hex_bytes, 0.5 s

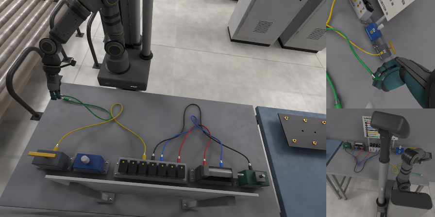R -414 684 455, -20 98 -2, 10 0 -99, 10, tips 13 27 104, 21 50 105, 5 51 105. Base. Camera 825, 9 85 52, 99 -11 0

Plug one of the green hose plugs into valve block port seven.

AB5A8B5A870471D423FFF800800800800800800800800800800800800
